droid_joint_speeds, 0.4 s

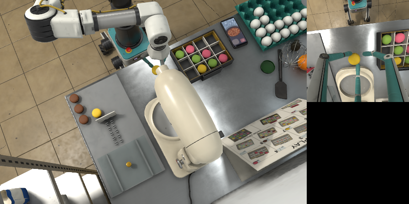R joints 126 29 -107 110 115 -82 23, 542 -56 107, 0 -1 -100, 62 79 -1, 42, tips 0 -28 199, 21 12 198, -25 15 200. Torso joints 284. Base. Camera 966 -275 1189, -26 11 -96, 48 87 -3

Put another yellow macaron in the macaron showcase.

[-0.02, -0.54, 0.02, -0.43, 0.12, 0.06, 0.72, 0.84, 0.000, 0.000, 0.000, 0.000, 0.000, 0.000, 0.000, 0.000, 0.000, -0.002, 0.000, 0.000, 0.000]
